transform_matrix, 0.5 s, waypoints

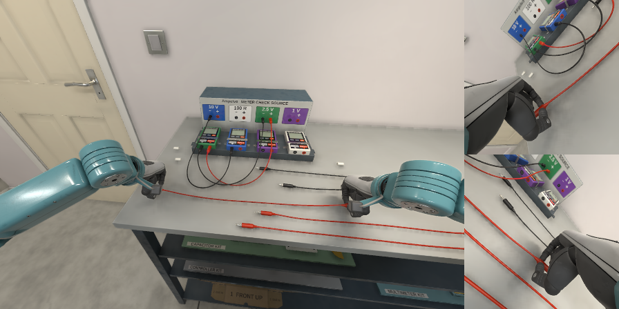R 516 -273 15, 0 -9 -100, 100 0 0, 0, tips 18 36 105, 19 56 108, 7 44 64. L 520 260 14, 0 10 -100, -100 1 0, 0, tips 18 -36 105, 19 -56 108, 7 -44 64. Base. Head 6 38. Camera 194 9 421, 79 8 -61, 10 -100 0
right matrix: 0.002 1.000 -0.002 0.516 0.996 -0.002 -0.090 -0.273 -0.090 -0.002 -0.996 0.015; gripper: 0.000; thumb: 0.018 0.036 0.105; index: 0.019 0.056 0.108; middle: 0.007 0.044 0.064
left matrix: -0.011 -1.000 0.000 0.520 -0.995 0.011 0.096 0.260 -0.096 0.001 -0.995 0.014; gripper: 0.000; thumb: 0.018 -0.036 0.105; index: 0.019 -0.056 0.108; middle: 0.007 -0.044 0.064
base: 0.000 0.000 0.000
head: 0.100 0.659

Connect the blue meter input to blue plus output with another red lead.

right matrix: -0.208 0.978 0.009 0.502 0.975 0.208 -0.080 -0.259 -0.080 -0.008 -0.997 0.093; thumb: 0.020 0.049 0.098; index: 0.022 0.043 0.099; middle: 0.007 0.045 0.063
left matrix: -0.217 -0.976 0.005 0.505 -0.972 0.217 0.085 0.250 -0.084 0.014 -0.996 0.093; thumb: 0.019 -0.049 0.099; index: 0.021 -0.043 0.100; middle: 0.007 -0.045 0.063
